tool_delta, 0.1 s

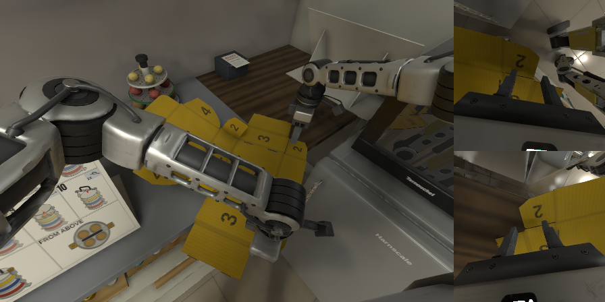R 225 475 469, -3 100 -6, -39 -7 -92, 50. L 84 479 140, 3 100 6, -40 7 -92, 50. Base. Head -10 50. Camera 514, 0 77 64, 100 0 0

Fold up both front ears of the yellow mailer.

R500500504500500500500 L500500502500500500500 B500500500
